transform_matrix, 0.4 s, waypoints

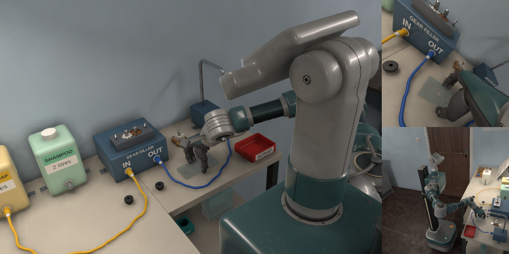R 564 -135 814, 0 -1 -100, 100 -1 0, 51, tips 14 13 124, 24 79 125, 6 80 125, -10 42 56, -22 41 51. Base. Camera -149 300 1491, 73 -43 -54, -55 -83 -7
matrix: 0.007 1.000 0.003 0.564 1.000 -0.007 -0.006 -0.135 -0.006 0.003 -1.000 0.814; gripper: 0.051; thumb: 0.014 0.013 0.124; index: 0.024 0.079 0.125; middle: 0.006 0.080 0.125; ring: -0.010 0.042 0.056; little: -0.022 0.041 0.051
base: 0.000 0.000 0.000

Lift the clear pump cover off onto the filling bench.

matrix: 0.007 1.000 -0.001 0.564 1.000 -0.007 -0.005 -0.135 -0.005 -0.001 -1.000 0.812; gripper: 0.057; thumb: 0.014 0.010 0.124; index: 0.023 0.083 0.125; middle: 0.006 0.083 0.125
